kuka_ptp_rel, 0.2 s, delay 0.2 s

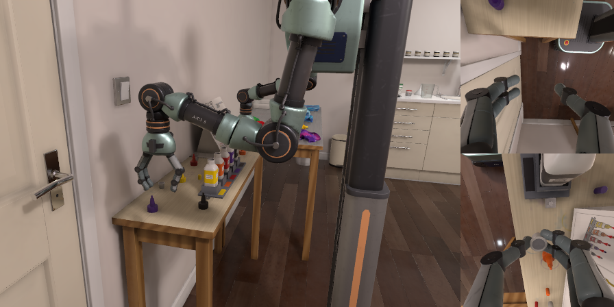R joints -2 49 66 52 -73 -18, 370 -599 88, 0 -1 -100, 100 0 0, 11, tips 0 -15 145, 12 13 146, -12 13 147. L joints 4 -2 107 -3 -111 -1, 429 225 173, 0 0 -100, -100 1 0, 56, tips 0 37 145, 12 -36 147, -12 -36 147. Torso joints 893. Base. Camera 49 991 513, 23 -93 -28, -97 -25 2

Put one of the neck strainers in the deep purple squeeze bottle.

R: PTP_REL {A1 -1.39, A2 1.30, A3 9.78, A4 0.04, A5 -4.41, A6 1.22}
R: GRIP(0.0)
L: PTP_REL {A1 -0.07, A2 -0.01, A3 0.13, A4 -0.02, A5 -0.04, A6 -0.01}
L: GRIP(56.3)
